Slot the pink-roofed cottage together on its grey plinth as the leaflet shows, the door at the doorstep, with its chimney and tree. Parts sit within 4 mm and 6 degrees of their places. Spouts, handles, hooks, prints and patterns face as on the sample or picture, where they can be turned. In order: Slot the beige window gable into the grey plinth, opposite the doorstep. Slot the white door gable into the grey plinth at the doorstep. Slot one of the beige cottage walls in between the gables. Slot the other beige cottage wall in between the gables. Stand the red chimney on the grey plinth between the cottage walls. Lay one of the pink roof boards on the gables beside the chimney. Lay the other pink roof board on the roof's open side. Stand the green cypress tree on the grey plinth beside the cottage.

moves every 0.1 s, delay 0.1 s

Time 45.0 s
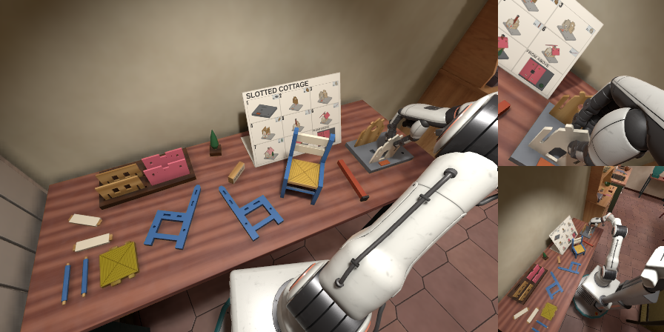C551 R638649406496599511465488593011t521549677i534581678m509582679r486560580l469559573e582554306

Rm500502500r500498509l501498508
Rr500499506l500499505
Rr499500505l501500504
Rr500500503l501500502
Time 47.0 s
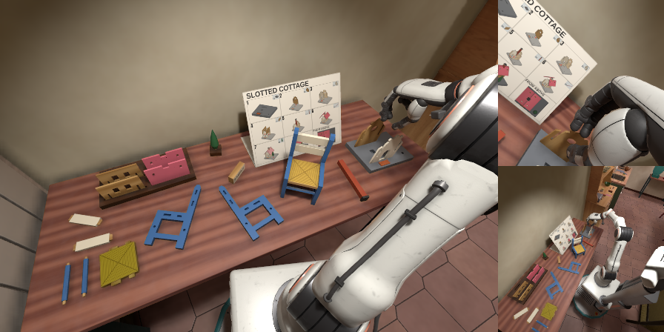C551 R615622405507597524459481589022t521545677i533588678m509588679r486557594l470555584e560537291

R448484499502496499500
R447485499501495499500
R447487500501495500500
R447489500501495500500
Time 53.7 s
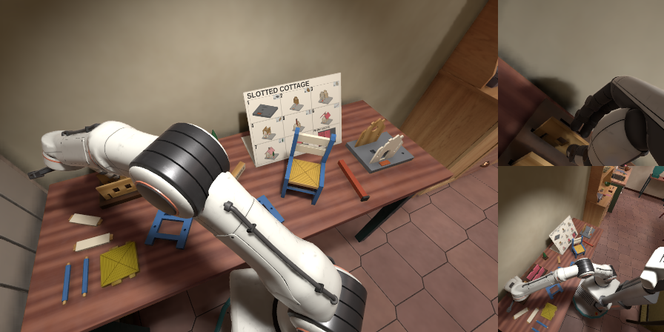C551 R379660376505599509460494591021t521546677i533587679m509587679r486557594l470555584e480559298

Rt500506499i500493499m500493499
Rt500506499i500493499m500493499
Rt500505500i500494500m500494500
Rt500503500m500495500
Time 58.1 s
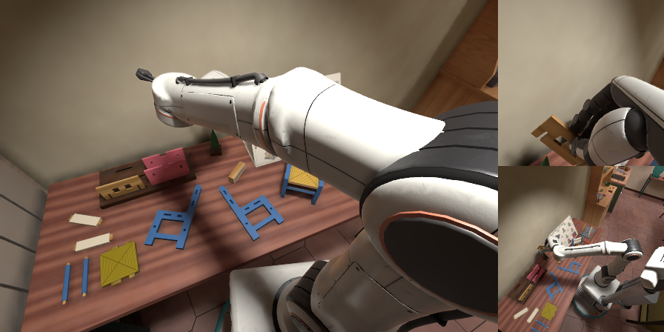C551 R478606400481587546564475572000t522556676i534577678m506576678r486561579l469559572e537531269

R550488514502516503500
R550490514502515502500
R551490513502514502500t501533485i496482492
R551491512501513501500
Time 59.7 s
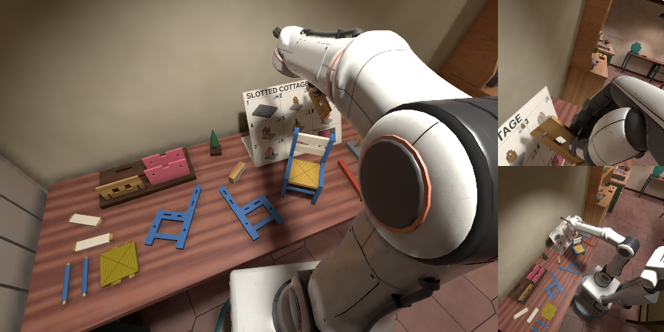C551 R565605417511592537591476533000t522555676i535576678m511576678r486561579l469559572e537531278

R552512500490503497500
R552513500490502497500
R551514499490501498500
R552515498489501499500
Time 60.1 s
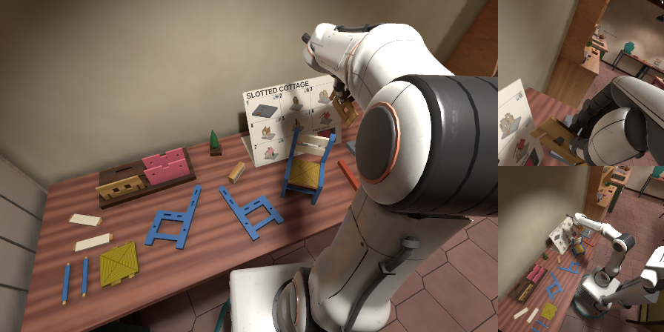C551 R587611416515596523592478533000t522555676i535576678m509576678r486561579l469559572e540533287

R552515498488501500500
R552515498487501501500
R550516498487501502500
R544519498490500502500
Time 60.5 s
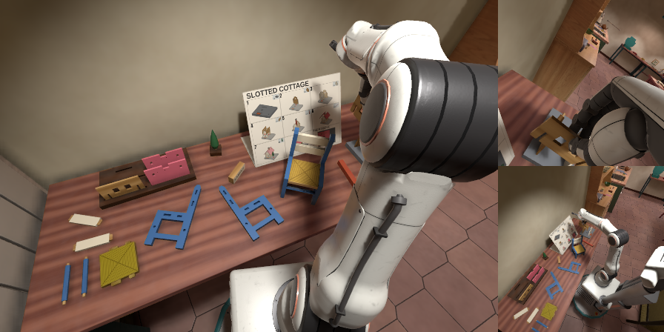C551 R612619414513599502593488536000t522555676i535576678m509576678r486561579l469559572e546537299

R537522499492500502500
R524520501
R512517502499500499500
R504509501
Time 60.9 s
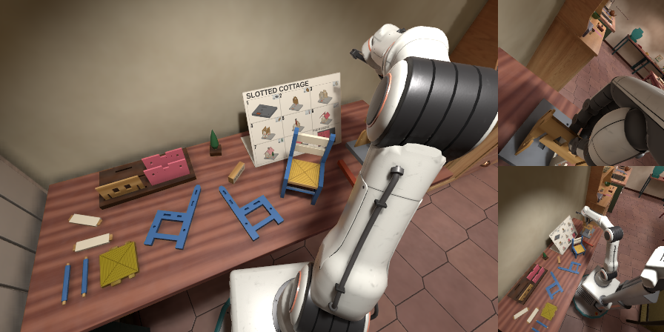C551 R623628414510599494593493536000t522555676i535576678m509576678r486561579l469559572e552541307

hold
hold
hold
hold
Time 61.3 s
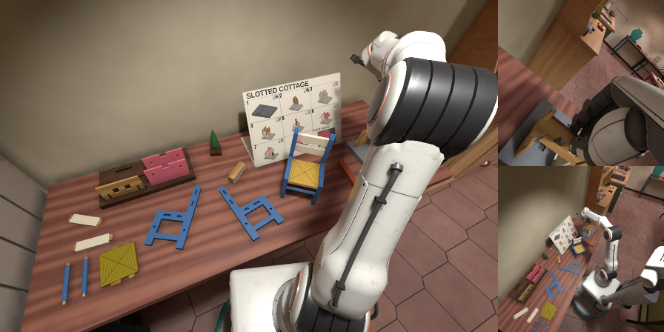C551 R624629414511599494593492536000t522555676i535576678m509576678r486561579l469559572e552541307

R499499499
R498499499
hold
hold
R499499498
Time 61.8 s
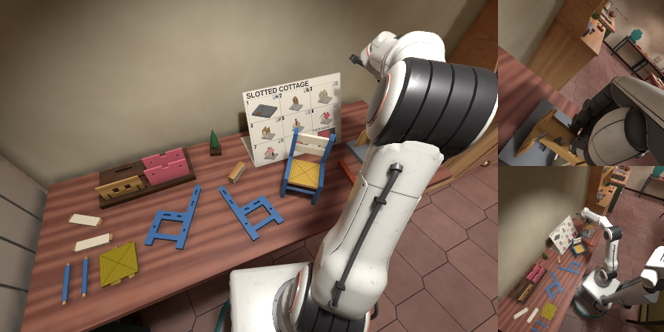C551 R623629414511599494593492536000t522555676i535576678m509576678r486561579l469559572e552541307

hold
R500499499
R501500501498500502500
R502501503497501504500
R502503502498501503500
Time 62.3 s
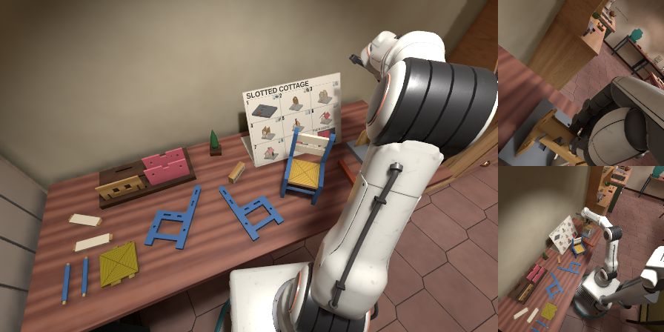C551 R623629415509599493593494536000t522555676i535576678m509576678r486561579l469559572e553543309

R501504500499500501500
R499505499
R499505499
R499505499
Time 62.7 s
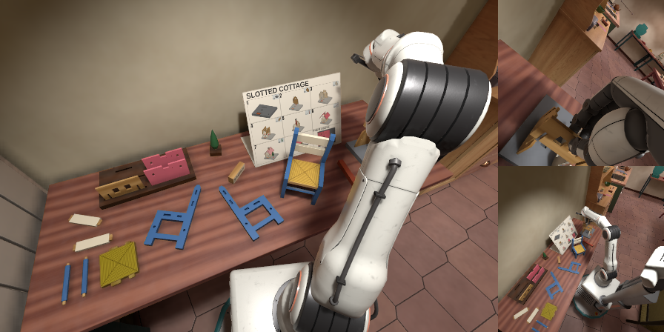C551 R623632415507599491593496536000t522555676i535576678m509576678r486561579l469559572e554544310

R500504498
R500504498
R500504499
R499505499
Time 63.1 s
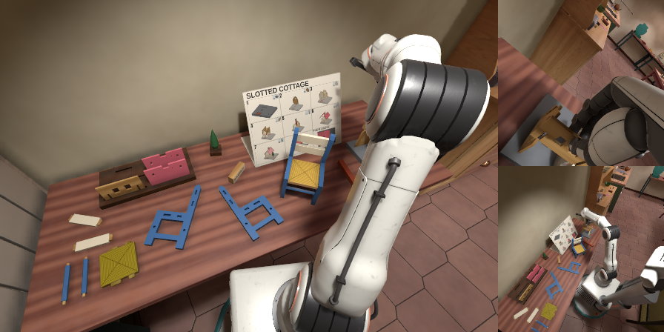C551 R624634415507599491593496536000t522555676i535576678m509576678r486561579l469559572e554544311

R499505499
R500505499t501533486m498482490
R500504499
R500505499
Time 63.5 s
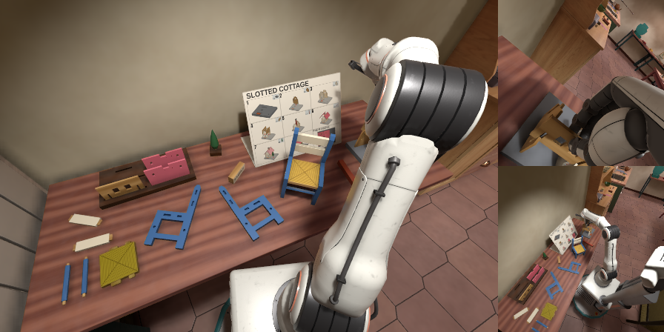C551 R624637415507599491593496536000t522555676i535576678m509576678r486561579l469559572e554544311

R499505499
R499505499
R499505499
R500505499
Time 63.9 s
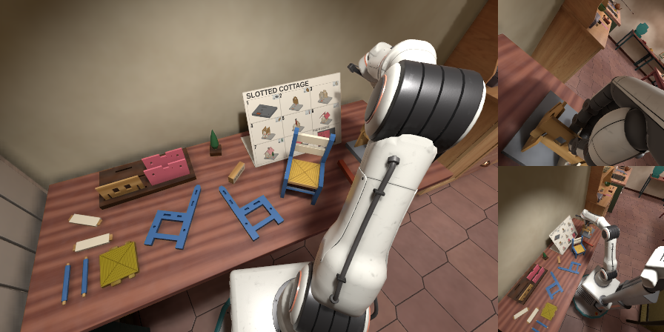C551 R623639415507599491593496536000t522555676i535576678m510576678r486561579l469559572e554545312

R500505499
R500505499
R499505499
R499505499
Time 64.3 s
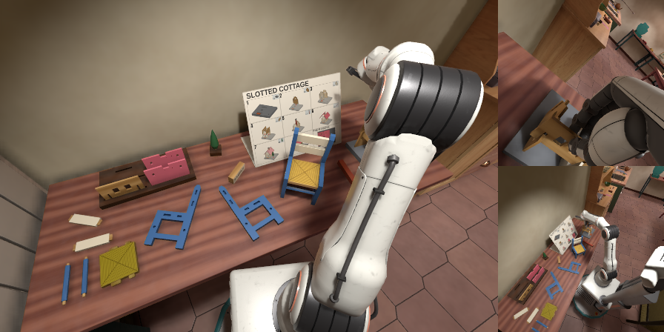C551 R624642416507599491593496536000t522555676i535576678m510576678r486561579l469559572e554545313

R500504499
R500504498
R500505498
R500506499
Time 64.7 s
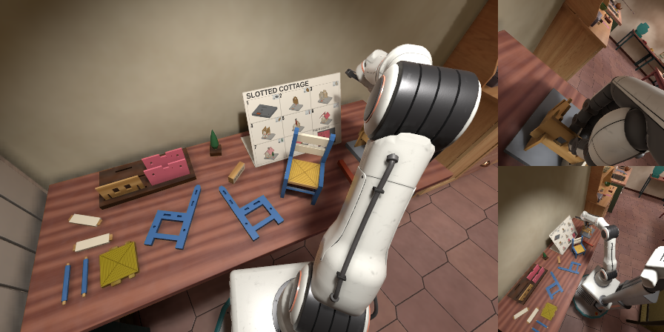C551 R623644415507599491593496536000t522555676i535576678m510576678r486561579l469559572e555546313

R499505499
R499505498500500499500
R499505498500500498500
R499506499501500498500
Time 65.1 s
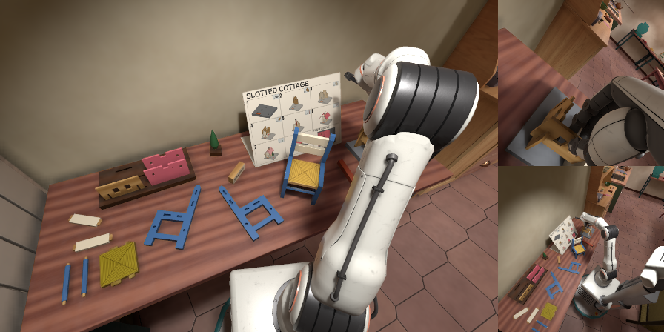C551 R623647415509599491593495536000t522555676i535576678m510576678r486561579l469559572e555546314

R498505499
R498505498500500498500
R499505498501500498500
R499505498
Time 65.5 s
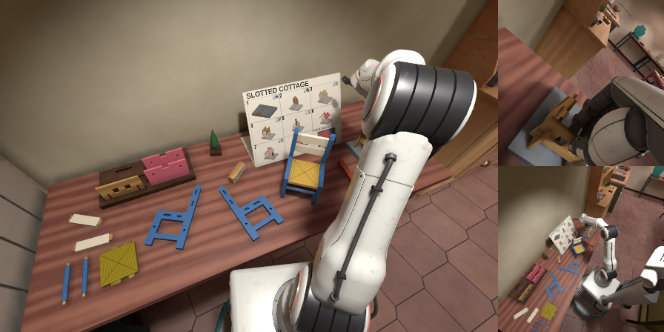C551 R623650415511599492593492536000t522555676i535576678m510576678r486561579l469559572e554546314

R499505498500500499500
R499505499
R500505499
R500505499
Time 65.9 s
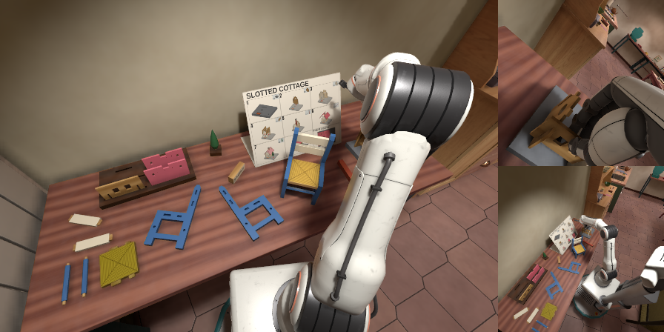C551 R623652415512599492593492536000t522555676i535576678m510576678r486561579l469559572e554547315

R500506498
R500505499
R500505499
R500505499
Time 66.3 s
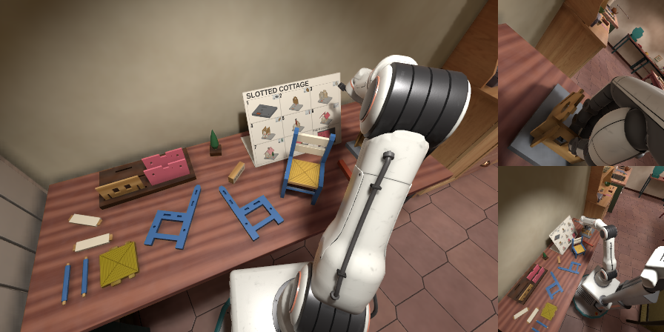C551 R623654415512599492593492536000t522555676i535576678m510576678r486561579l469559572e555547316

R499504499
R499505498
R500505498
R500504499
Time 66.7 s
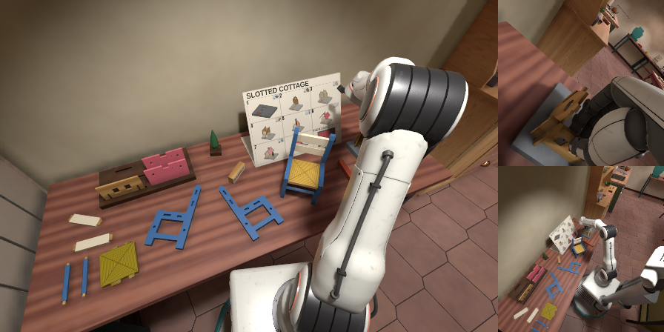C551 R623657415512599492593492536000t522555676i535576678m510576678r486561579l469559572e555548317

hold
hold
R499500499
R499499498t501526490i496487495m498486493
Rt500509497i499496498m499495497
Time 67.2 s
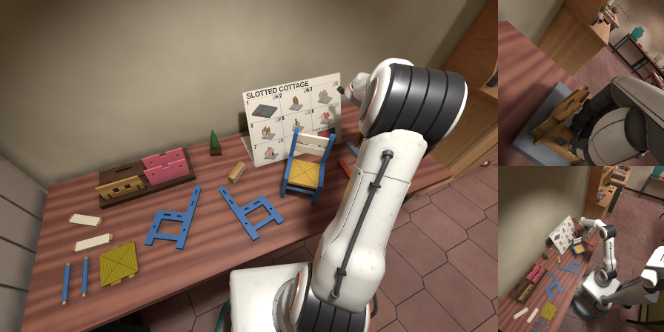C551 R623657415512599492593492536000t522555676i535576678m510576678r486561579l469559572e555548317

Rt500499500i500501500m500501500l500500501
Rt500499500l500500501
Rt500498500i500501500m500501500l501500500
Rt500498500i500502500m500502500l501500500
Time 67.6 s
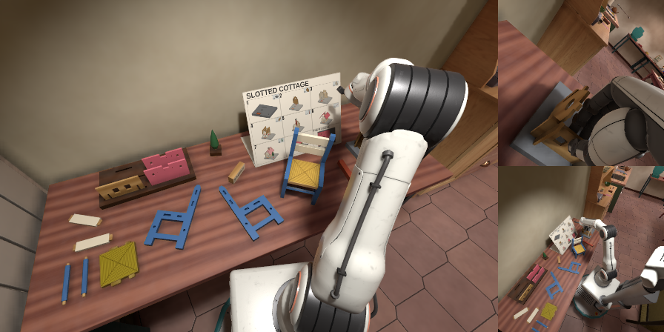C551 R623657415512599492593492536005t522552676i535578678m509578678r486561580l469559573e555548317

Rt500495500i500506500m500507500r500499502l501499501
Rt500495500i500507500m500508499r500500505l500499502
Rt500497500i499505500m500505499r500497508l501497507
Ri499502500r500499504l501498505
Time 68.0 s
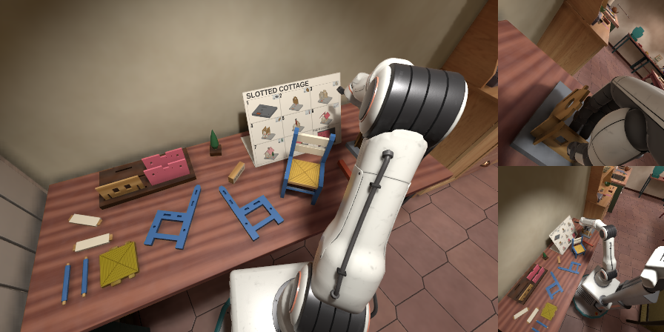C551 R623657415512599492593492536016t522548676i534585678m509585678r486560584l469558575e555548317

Rr500496506l502497505
Rr500498506l501498504
Rr500499506
Rr500500503l500500503
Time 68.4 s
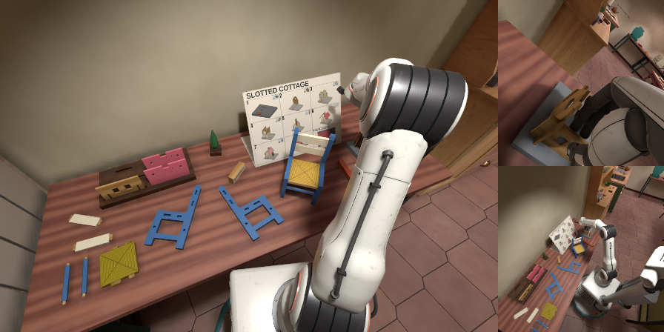C551 R623657415512599492593492536016t522548676i534585678m509585677r486557592l470554582e555548317

Rr500500502
R500497499l500501502
R500488499
R498478499501500500500t499497500i500503500m500503500
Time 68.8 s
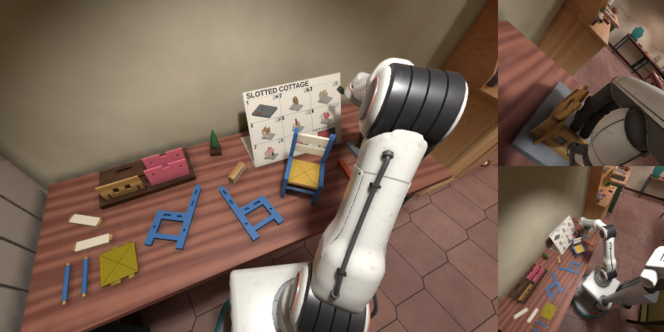C551 R623655415512599492593492536016t522548676i534585678m509585677r486557594l469555584e555547316

R492468500503499499500
R482464500505497499500
R467470500509494497500t500499500
R453478501512492496500
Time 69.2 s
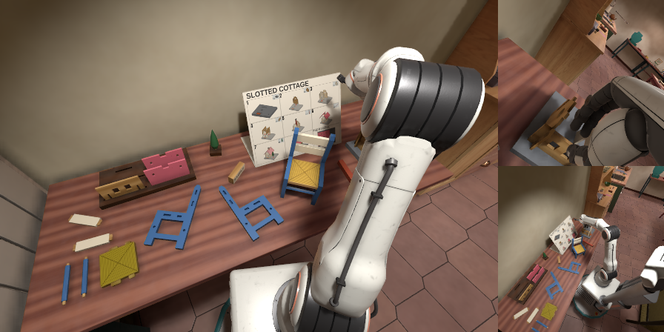C551 R613641416516599504590484541022t521545676i534588678m509588678r486557594l469555584e549541307

R447484501513491497500
R446484502514491497500
R447484501513491498500
R448484501512490499500
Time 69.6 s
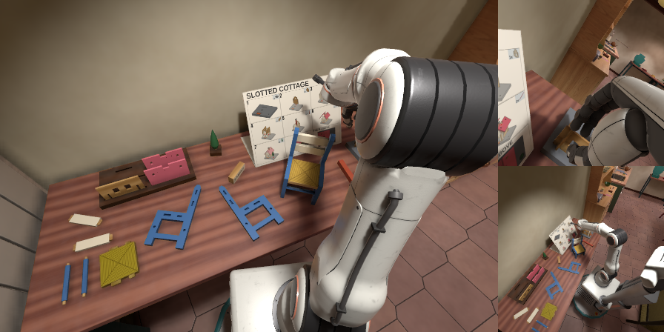C551 R593634418519596523584472547022t521545676i534588678m509588678r486557594l469555584e541535293

R449485501511490500500
R448485502511490500500
R449485501511490501500
R449485500510490501500
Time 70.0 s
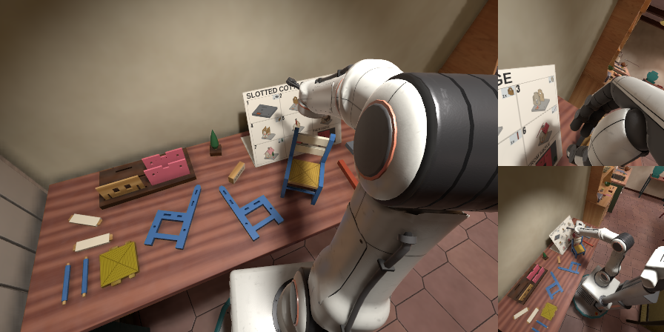C551 R568626420514589543575462554022t521545676i534588678m509588678r486557594l469555584e537532282

R449486500510490502500
R448486500509490502500
R449487498509489502500
R449488497508489502500
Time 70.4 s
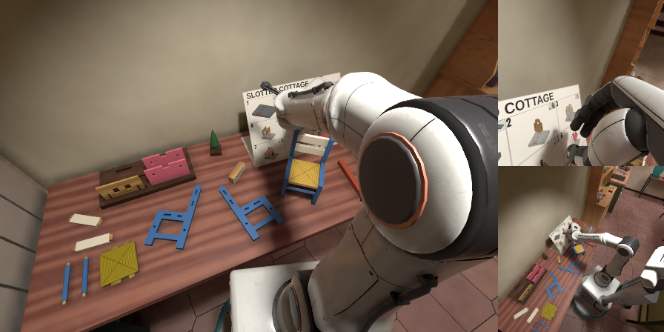C551 R548621420507583555569456558022t521545676i534588678m509588678r486557594l469555584e536531274

R449490495507489502500
R448492494506489502500
R449494491505489502500
R449497489503488502500
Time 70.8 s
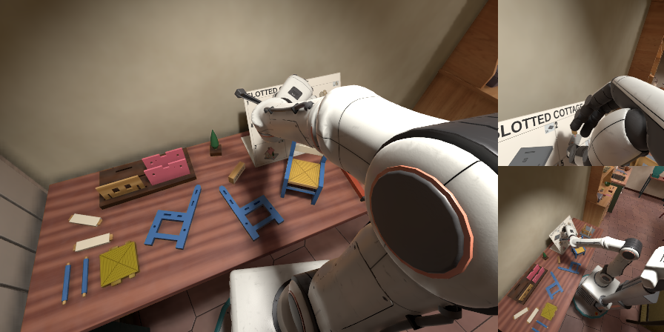C551 R525617417496577563560451563022t521545676i534588678m509588678r486557594l469555584e537531269

R449499487501488501500
R449502485499488500500
R450504483498488500500
R451506482497488499500
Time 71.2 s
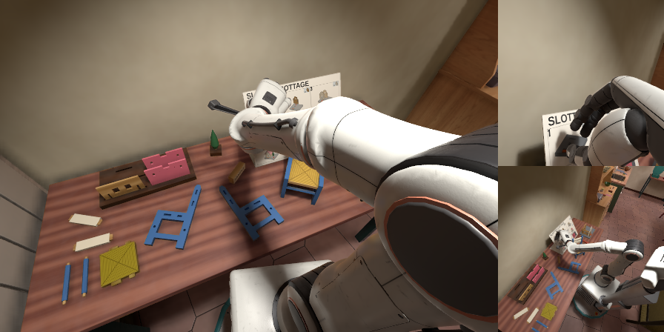C551 R502618411486577562549451572022t521545676i534588678m509588678r486557594l469555584e538531267

R452508481496488498500
R451509481495488498500
R452510481495488497500
R452511481495488497500
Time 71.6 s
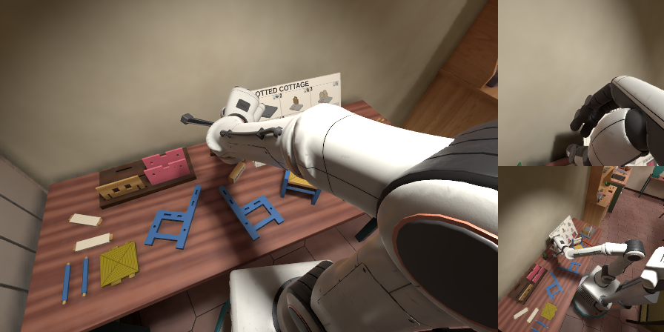C551 R481622402480581554534454582022t521545676i534588678m509588678r486557594l469555584e538531268

R452512480494488496500
R452512481493488496500
R451511481493488495500
R452512481494488495500
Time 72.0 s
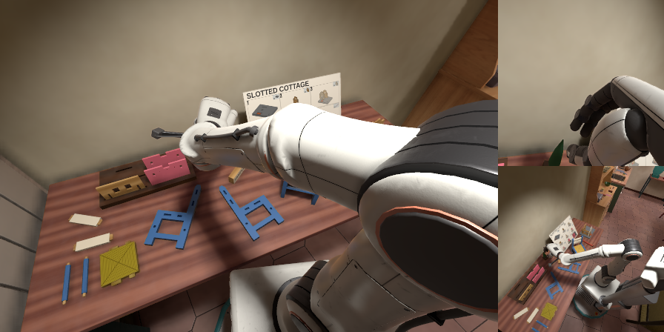C551 R460627393478587544516459590022t521545676i534588678m509588678r486557594l469555584e534531271

R451512481494488495500
R452512481494489494500
R452512482494489494500
R451512482494489494500
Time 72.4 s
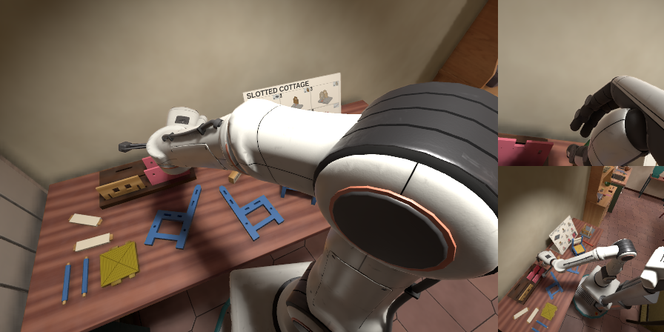C551 R436634383481593531496467594022t521545676i534588678m509588678r486557594l469555584e526532277

R452511482494489494500
R451511481494489493500
R451512482494490493500
R450512483494491492500
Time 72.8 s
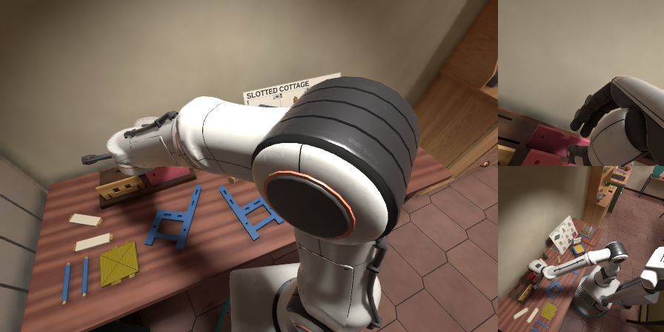C551 R417639375487597522480476595022t521545676i534588678m509588678r486557594l469555584e514535283

R450512483494491491500
R451511483494491491500
R453511483494492492500
R457510485494493492500
